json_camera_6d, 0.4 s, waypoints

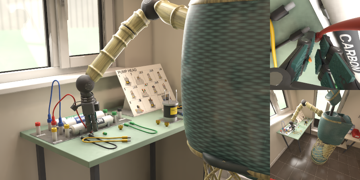R -210 183 1635, 10 92 39, 0 -39 92, 13. Base. Camera 1316, -2 -98 -19
{"arm": {"position": [-0.210, 0.183, 1.635], "rotation": [-0.995, 0.090, 0.033, -0.005, -0.392, 0.920], "gripper": 0.013}, "base": [0.000, 0.000, 0.000]}

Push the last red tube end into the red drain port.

{"arm": {"position": [-0.208, 0.143, 1.613], "rotation": [-0.996, 0.053, 0.070, 0.042, -0.409, 0.912], "gripper": 0.000}, "base": [0.000, 0.000, 0.000]}
